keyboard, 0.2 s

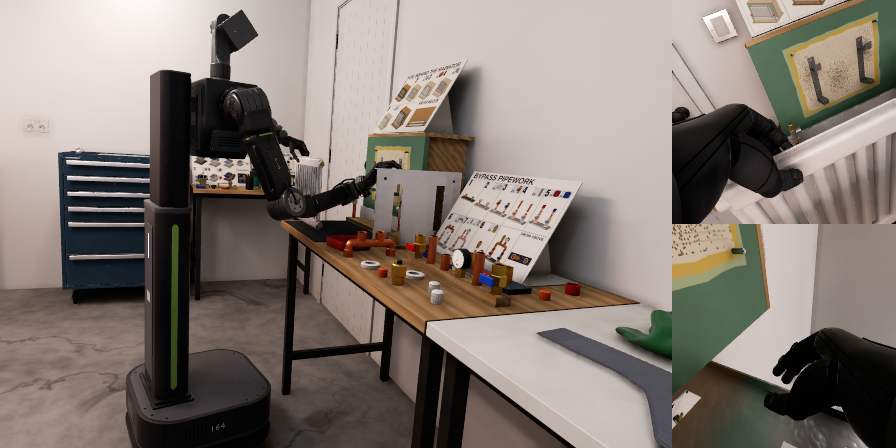R 217 61 1511, 89 8 -45, 10 -100 2, 19, tips 13 24 105, 20 56 105, 5 55 105, -8 34 56, -18 33 50. L -143 39 1899, 35 89 -30, -91 24 -34, 17, tips 13 -24 104, 17 -55 105, 3 -54 105, -11 -53 102, -23 -53 92. Base. Camera 1078, 1 16 99, 100 -7 0

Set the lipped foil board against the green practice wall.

R> d3 r3 w1 e1 l1 L> x15 ring -1 -1 0
